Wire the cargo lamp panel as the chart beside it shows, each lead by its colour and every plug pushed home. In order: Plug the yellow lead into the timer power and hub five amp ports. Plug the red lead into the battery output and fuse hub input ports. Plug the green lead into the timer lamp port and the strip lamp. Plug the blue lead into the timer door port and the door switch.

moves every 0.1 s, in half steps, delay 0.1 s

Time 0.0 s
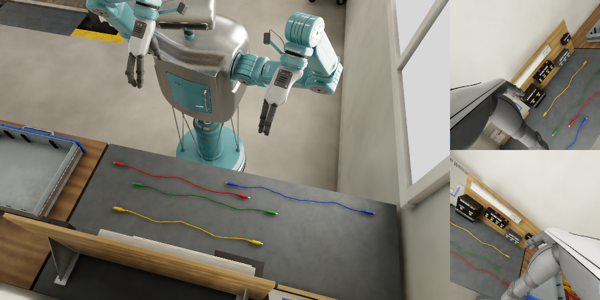C558 R440654412500600500458500409096t515488623i521606624m504606625e400640475 L525661378500600500542500591096t515512623i521394624m504394625e570671423

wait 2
R500502500 L500502500
Re494492500 Le506496504
Re490484500 Le510492506
R500500500e488480503 Le512490505
Re486480501 Le512492505
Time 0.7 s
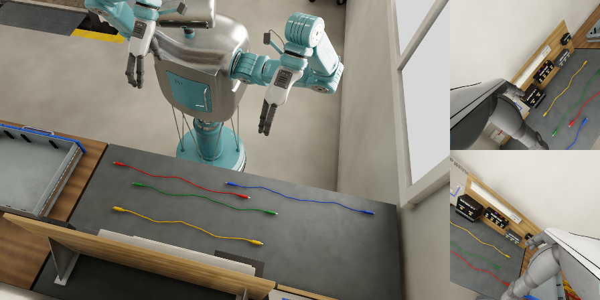C558 R440654412500600500458500409096t515488623i521606624m504606625e399637475 L525661378500600500542500591096t515512623i521394624m504394625e572669424

Re486476503 Le514490507
Re486472503 L500502498e517486511
R500502500e486470503 L500502500e517484513
Re484470503 Le517484511
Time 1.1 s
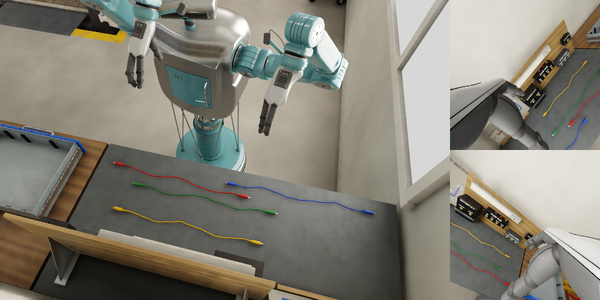C558 R440654412500600500458500409096t515488623i521606624m504606625e396632476 L525661378500600500542500591096t515512623i521394624m504394625e575667426

Re486470503 Le517484511
Re488470501 Le517482513
Re488470501 Le517482513
Re488468501 Le515482513
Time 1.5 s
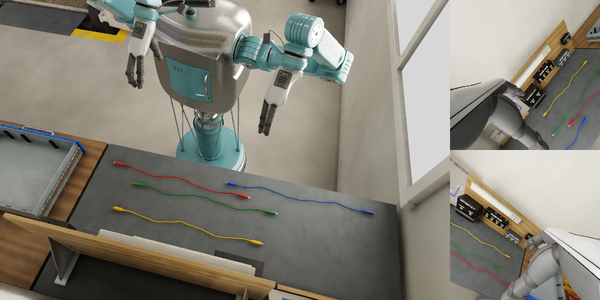C558 R440654412500600500458500409096t515488623i521606624m504606625e393625476 L525661378500600500542500591096t515512623i521394624m504394625e579663428

R500500500e490468502 Le515480513
Re492468502 Le515480513
Re492470500 Le513480513
Re492470500 L500500500e513480513
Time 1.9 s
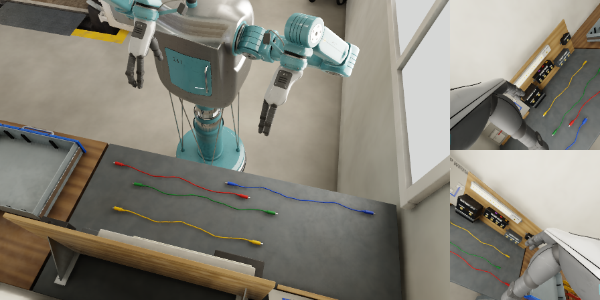C558 R440654412500600500458500409096t515488623i521606624m504606625e391618477 L524661378500600500542500591096t515512623i521394624m504394625e582659431

R500500500e494470498 Le513480511
Re494474500 Le511482512
R500498500e496480500 L500498500e508486510
Re498486500 Le504490506
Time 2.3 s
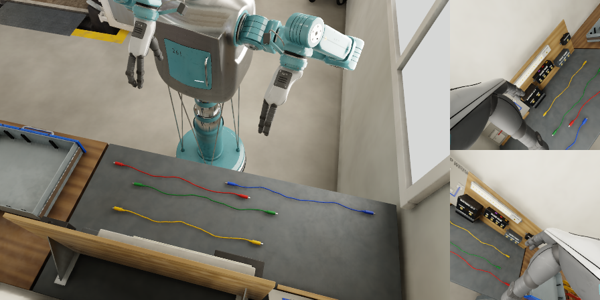C558 R440654412500600500458500409096t515488623i521606624m504606625e390613476 L524661378500600500542500591096t515512623i521394624m504394625e584655433

Re498488500 L500498500e504492504
Le502492504
hold
hold
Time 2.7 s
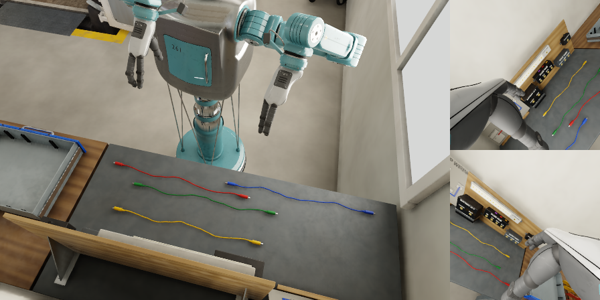C558 R440654412500600500458500409096t515488623i521606624m504606625e390611476 L525661378500600500542500591096t515512623i521394624m504394625e584653434

hold
E493504
E472515
E444529
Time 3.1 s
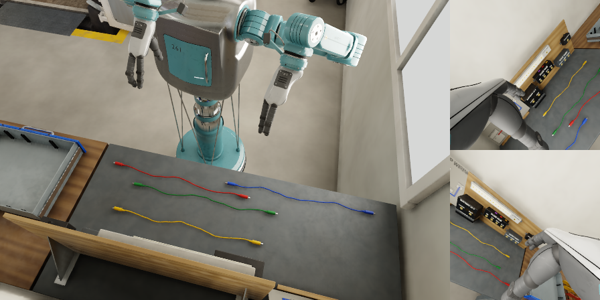C558 R440654412500600500458500409096t515488623i521606624m504606625e390611476 L525661378500600500542500591096t515512623i521394624m504394625e584653434

E423540
E423540
E445529
hold
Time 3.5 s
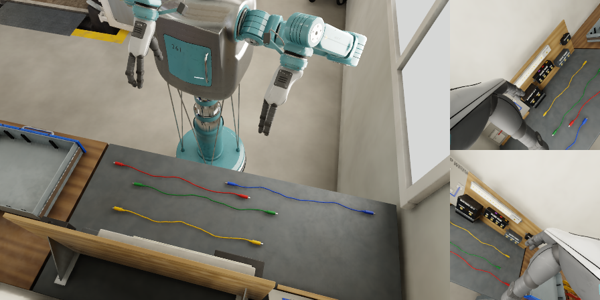C558 R440654412500600500458500409096t515488623i521606624m504606625e390611476 L524661378500600500542500591096t515512623i521394624m504394625e584653434

hold
hold
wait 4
Li499500500m500504500
Li498500500m500524497
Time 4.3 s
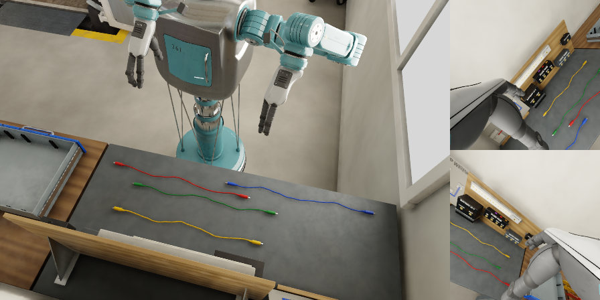C558 R440654412500600500458500409096t515488623i521606624m504606625e390611476 L525661378500600500542500591096t515512623i521394624m504394625e584653434

Li496500500m501550480
Li495500500m502554456
Lm501533457
Lm501512474
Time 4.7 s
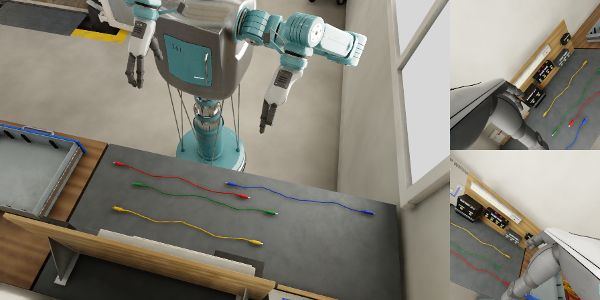C558 R440654412500600500458500409096t515488623i521606624m504606625e390611476 L525661378500600500542500591074t515512623i516395624m505451593e584653434

hold
Lm500501495
hold
Ri499500500m500496500
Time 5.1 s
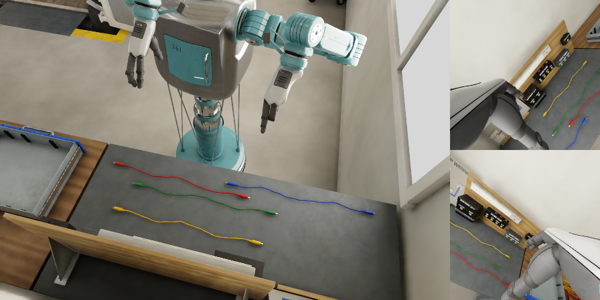C558 R440654412500600500458500409096t515488623i521606624m504606625e390611476 L525661378500600500542500591071t515512623i515396624m506456576e584653434

Ri497500500m500476497
Ri496500500m501450480
Ri495500500m502446456
Rm502467457
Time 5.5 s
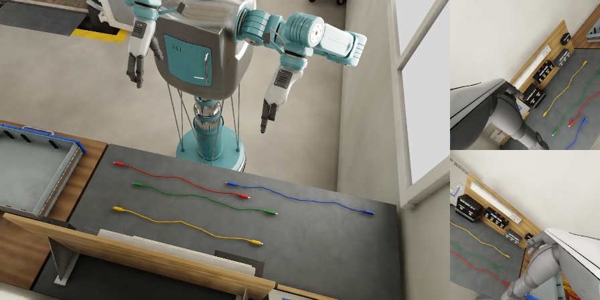C558 R440654412500600500458500409083t515488623i518605624m505566614e390611476 L525661378500600500542500591071t515512623i515396624m506456575e584653434

Rm501488474
hold
Rm500499495
hold
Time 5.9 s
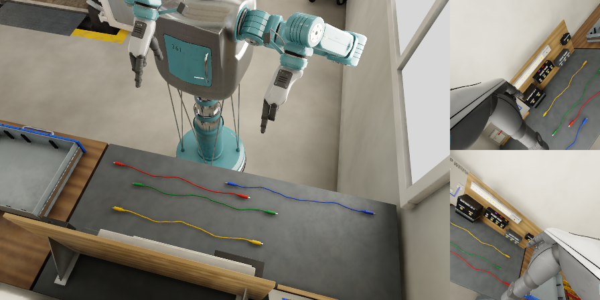C558 R440654412500600500458500409072t515488623i515605624m506544578e390611476 L525661378500600500542500591071t515512623i515396624m506456575e584653434

Rm500500497
hold
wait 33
R503502501501500497500
R509506500501500493500
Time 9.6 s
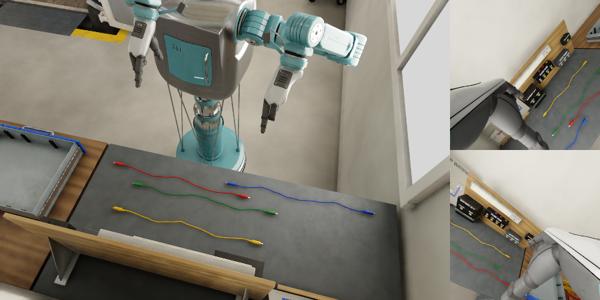C558 R440654412500600500458500409072t515488623i515605624m506544574e390611476 L525661378500600500542500591071t515512623i515396624m506456575e584653434

R520512500503502483500e496504495
R530518499505504473500e496506495
R541520499507506464500e492510493
R553522500510508456500e489516490
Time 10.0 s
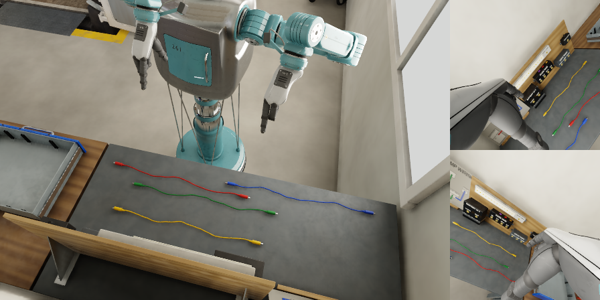C558 R446657412515599503457509410072t515488623i515605624m506544574e389613475 L525661378500600500542500591071t515512623i515396624m506456575e584653434

R563520502512512446500e486518489
R571516505517516437500e483520488
R575506505522522428500e481522487
R578496502528528421500e480528485
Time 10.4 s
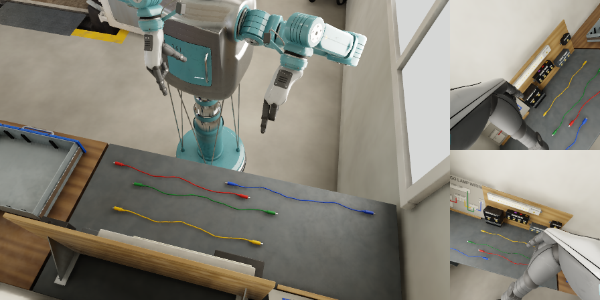C558 R461660413554584509458537417072t515488623i515605624m506544574e386617472 L525661378500600500542500591071t515512623i515396624m506456575e584653434

R578484497534532416500e480532485
R573470491542538410500e479534483
R560456481550546404500e479534483
R542444467558550401500e475538485
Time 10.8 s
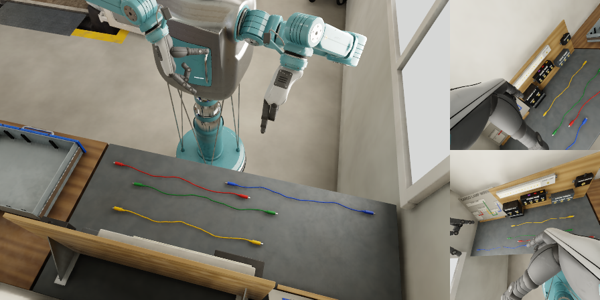C558 R479653412594533505476578443072t515488623i515605624m506544574e382624469 L525661378500600500542500591071t515512623i515396624m506456575e584653434

R521440451566554399500e477542484
R498442433574558398500e477546484
R472452416581560394500e479548483
R445470404585562393500
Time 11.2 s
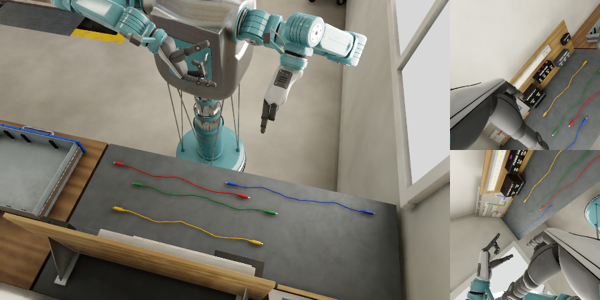C558 R482638399588469465529595489072t515488623i515605624m506544574e377633466 L525661378500600500542500591071t515512623i515396624m506456575e584653434

R416496395588564391500
R394526395588566391500
R377558400589568393500
R368592415588570395500e482548495
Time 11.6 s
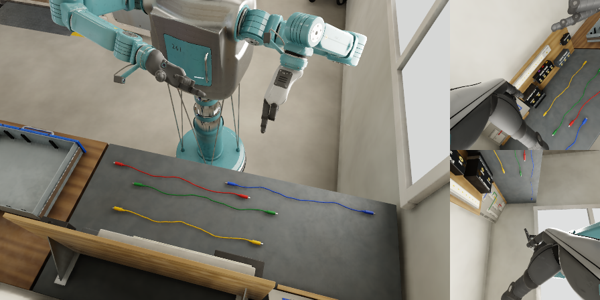C558 R461640375525464410590544507072t515488623i515605624m506544574e373644464 L525661378500600500542500591071t515512623i515396624m506456575e584653434

R365620437585574399500e482546499
R366644463581578403500e486544498
R372662491575582410500e485548500
R383668519571584419500e487544501
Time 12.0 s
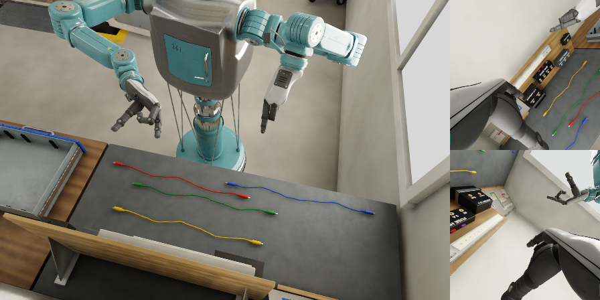C558 R430669363467528410590481461072t515488623i515605624m506544574e369654463 L525661378500600500542500591071t515512623i515396624m506456575e584653434

R395668544564584433500e493542499
R409662564558584449500e496536500
R415652579551580468500e499530498
R419630586542576487500e505518496
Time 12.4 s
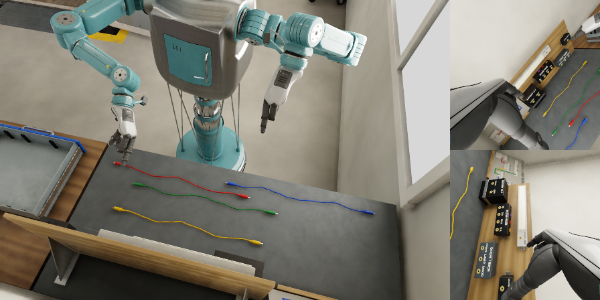C558 R408706375451578462538480410072t515488623i515605624m506544574e368662464 L524661378500600500542500591071t515512623i515396624m506456575e584653434

R419608588535570504500e508510494
R420582583526560519500e516504488
R422560578519552527500e516502488
R426540569514546531500e514496491
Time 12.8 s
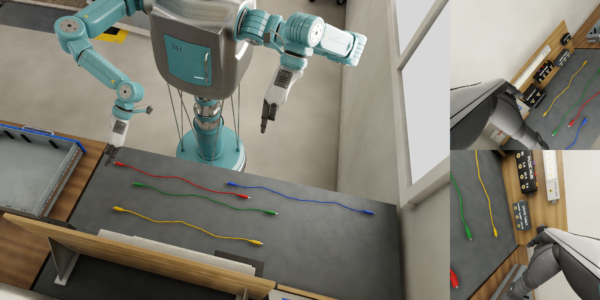C558 R390728395440580507491502400072t515488623i515605624m506544574e369664462 L525661378500600500542500591071t515512623i515396624m506456575e584653434

R433522560510538531500e514496491
R446510549506530528500e512496492
R457504540504524522500e510498493
R470502529503518516500e508500494
